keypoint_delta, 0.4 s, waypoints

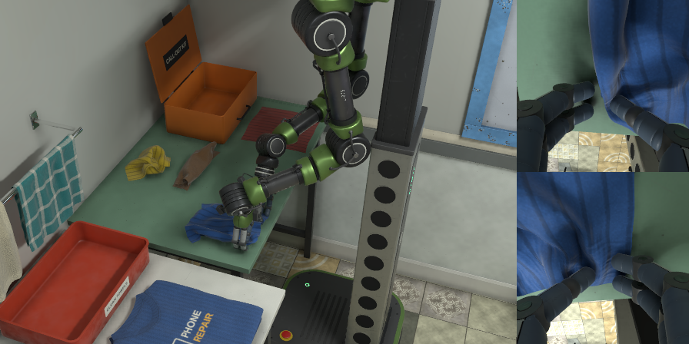R 23 1383 1597, 0 100 0, 34 0 94, 15, tips 0 -16 145, 12 17 147, -12 16 146. L -31 1383 1469, 0 100 0, 34 0 94, 14, tips 0 15 145, 12 -16 147, -12 -16 147. Base. Camera 1401, 1 60 80, 100 -1 0

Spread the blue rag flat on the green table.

R502504505491500475510500528t500483501i500512501m500514501 L499503495508501523491501478t500519502i500494500m500493500 B500500500
